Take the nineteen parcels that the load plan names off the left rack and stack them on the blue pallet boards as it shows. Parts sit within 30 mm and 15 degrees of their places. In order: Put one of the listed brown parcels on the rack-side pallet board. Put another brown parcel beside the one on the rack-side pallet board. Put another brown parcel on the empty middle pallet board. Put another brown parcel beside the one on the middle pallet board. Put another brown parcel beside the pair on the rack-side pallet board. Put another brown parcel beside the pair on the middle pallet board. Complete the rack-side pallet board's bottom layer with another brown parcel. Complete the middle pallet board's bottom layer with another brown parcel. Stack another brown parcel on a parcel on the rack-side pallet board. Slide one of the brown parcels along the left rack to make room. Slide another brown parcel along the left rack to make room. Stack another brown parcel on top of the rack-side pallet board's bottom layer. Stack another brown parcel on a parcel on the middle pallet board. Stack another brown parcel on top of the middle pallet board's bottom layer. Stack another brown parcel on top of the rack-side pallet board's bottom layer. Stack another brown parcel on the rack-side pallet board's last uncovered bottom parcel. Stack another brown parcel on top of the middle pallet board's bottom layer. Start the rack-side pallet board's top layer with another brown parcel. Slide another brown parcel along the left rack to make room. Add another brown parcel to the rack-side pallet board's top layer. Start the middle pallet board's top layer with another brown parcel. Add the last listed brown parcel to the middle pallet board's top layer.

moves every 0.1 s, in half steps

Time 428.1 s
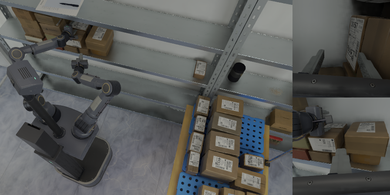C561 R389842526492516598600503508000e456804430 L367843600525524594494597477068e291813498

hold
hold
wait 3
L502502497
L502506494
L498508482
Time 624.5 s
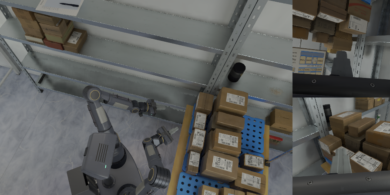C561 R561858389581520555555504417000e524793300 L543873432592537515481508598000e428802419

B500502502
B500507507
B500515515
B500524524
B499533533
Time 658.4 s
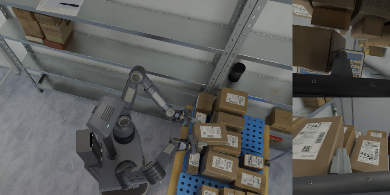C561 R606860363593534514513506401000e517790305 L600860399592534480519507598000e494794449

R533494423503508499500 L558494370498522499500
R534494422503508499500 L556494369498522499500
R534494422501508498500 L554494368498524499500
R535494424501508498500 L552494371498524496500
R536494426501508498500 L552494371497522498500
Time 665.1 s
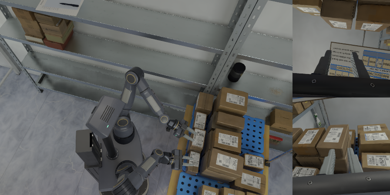C561 R578848332594534496494507400032e482787282 L585848371585532459541506591040e488790444

R481474506 L479474505
R493490503 L493490503
hold
hold
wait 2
R500500500
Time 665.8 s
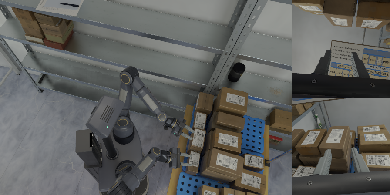C561 R575844333594534496493507400040e478787281 L582845371585533459542506591040e483788443

hold
hold
hold
hold
hold
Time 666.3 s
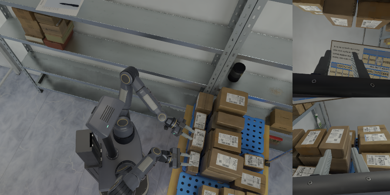C561 R576845333594534496493507400040e479787281 L582845371585533459542506591040e483788443

hold
hold
hold
hold
hold
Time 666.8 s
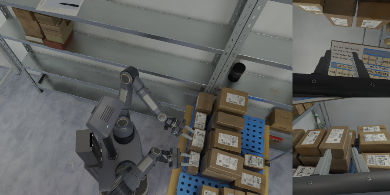C561 R576844333594534496493507400040e479787281 L582845371585533459542506591040e483788443

done
